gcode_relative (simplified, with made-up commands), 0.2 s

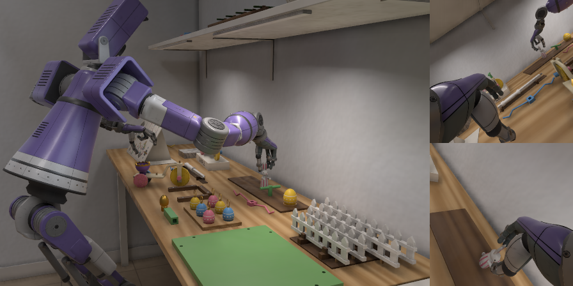R 617 -349 99, 0 0 -100, 100 0 0, 44, tips 15 18 125, 24 76 125, 6 76 125, -10 40 66. L 448 212 136, 34 -24 -91, -75 51 -42, 75, tips 15 -1 124, 24 -92 125, 7 -92 125, -10 -40 66. Base. Camera -693 -1308 476, 72 68 -17, 69 -73 0

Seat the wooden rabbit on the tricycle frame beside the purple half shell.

T1 G91 G1 X-0.3 Y0.3 Z-12.9 A0.0 B0.0 C0.0 S43.9
T2 G91 G1 X0.0 Y0.0 Z0.0 A0.0 B0.0 C0.0 S75.2
